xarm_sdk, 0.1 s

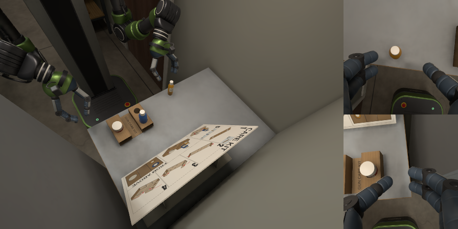R 545 -137 162, 59 0 -81, 0 -100 0, 22, tips 0 -20 146, 12 19 146, -12 19 146. L 518 246 128, 46 2 -89, 6 -100 1, 64, tips 0 41 145, 12 -40 147, -12 -40 147. Base. Camera 922 -67 687, -35 33 -88, 57 82 9
right.set_servo_cartesian([545.0, -137.3, 162.1, -179.9, -36.0, -0.2])
right.set_gripper_position(148)
right.move_thumb(0.0, -20.3, 145.6)
right.move_index(11.5, 18.9, 146.3)
right.move_middle(-11.5, 18.6, 146.0)
left.set_servo_cartesian([517.9, 245.6, 127.7, 179.7, -27.4, 3.5])
left.set_gripper_position(433)
left.move_thumb(0.0, 41.1, 145.4)
left.move_index(11.5, -40.0, 146.9)
left.move_middle(-11.5, -40.4, 146.7)
base.move(0.0, 0.0, 0.0)

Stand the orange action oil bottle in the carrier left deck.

right.set_servo_cartesian([545.1, -137.4, 162.0, -180.0, -35.9, -0.2])
right.set_gripper_position(149)
right.move_index(11.5, 19.0, 146.3)
right.move_middle(-11.5, 18.9, 146.1)
left.set_servo_cartesian([513.6, 255.4, 119.0, 180.0, -27.1, 4.7])
left.set_gripper_position(435)
left.move_thumb(0.0, 41.8, 145.4)
left.move_index(11.5, -40.0, 146.8)
left.move_middle(-11.5, -40.7, 146.7)
base.move(0.1, 0.0, 0.0)
